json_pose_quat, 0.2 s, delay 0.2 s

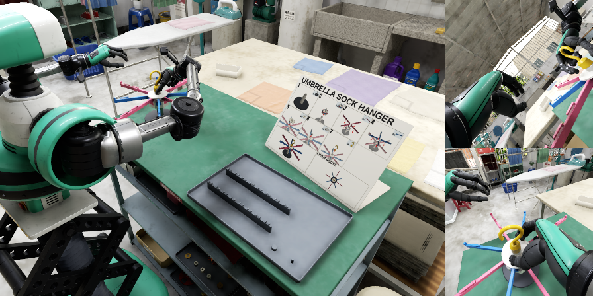R 560 138 1006, -47 48 -74, 72 70 0, 45, tips 15 17 124, 24 76 125, 6 77 125, -10 40 66, -22 39 59. L 542 333 1073, 83 -18 -52, -42 41 -81, 18, tips 15 -30 125, 24 -63 125, 6 -63 125, -10 -40 66, -21 -39 60. Base. Camera -176 -811 1578, 61 50 -61, 63 -77 0
{"right": {"position": [0.560, 0.138, 1.006], "rotation": [0.333, -0.364, -0.859, -0.138], "gripper": 0.045, "thumb": [0.015, 0.017, 0.124], "index": [0.024, 0.076, 0.125], "middle": [0.006, 0.077, 0.125], "ring": [-0.010, 0.040, 0.066], "little": [-0.022, 0.039, 0.059]}, "left": {"position": [0.542, 0.333, 1.073], "rotation": [0.364, -0.435, 0.757, -0.326], "gripper": 0.018, "thumb": [0.015, -0.030, 0.125], "index": [0.024, -0.063, 0.125], "middle": [0.006, -0.063, 0.125], "ring": [-0.010, -0.040, 0.066], "little": [-0.021, -0.039, 0.060]}, "base": [0.000, 0.000, 0.000]}

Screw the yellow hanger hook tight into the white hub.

{"right": {"position": [0.559, 0.140, 1.004], "rotation": [0.342, -0.280, -0.890, -0.111], "little": [-0.021, 0.039, 0.059]}, "left": {"position": [0.542, 0.334, 1.073], "little": [-0.021, -0.039, 0.059]}}
